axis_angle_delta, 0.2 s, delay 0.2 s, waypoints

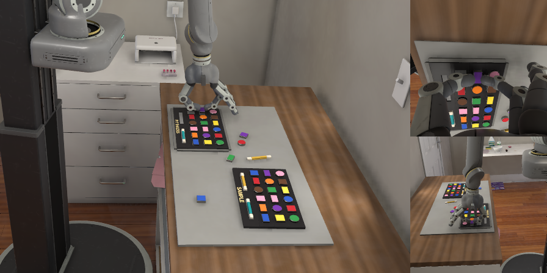R 417 219 28, 9 2 -100, 98 19 10, 10, tips 0 -19 158, 30 108 169, 0 14 161, -30 108 169. Base. Camera 517 -1406 899, -4 86 -52, 99 10 8

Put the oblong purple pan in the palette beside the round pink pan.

position: 0.1 0.0 -0.6; gripper: 0.0; thumb: 0.0 0.4 -0.2; index: 0.0 0.0 0.0; middle: 0.0 -0.4 -0.2; ring: 0.0 0.0 0.0
base: 0.1 0.0 0.0
